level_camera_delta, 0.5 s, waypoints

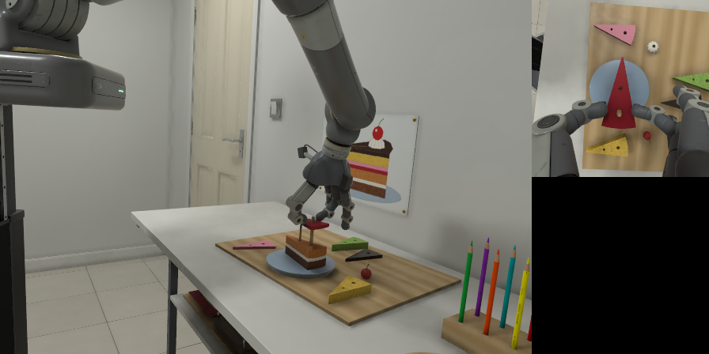R 121 234 905, -19 94 27, 80 -1 60, 36, tips 0 -32 159, 30 95 176, 0 28 160, -30 95 176. Base. Camera 365, 1 15 99, 100 -6 0

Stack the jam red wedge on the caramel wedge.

R500513500500500500485t500512494m500481491r500501500 B500500500
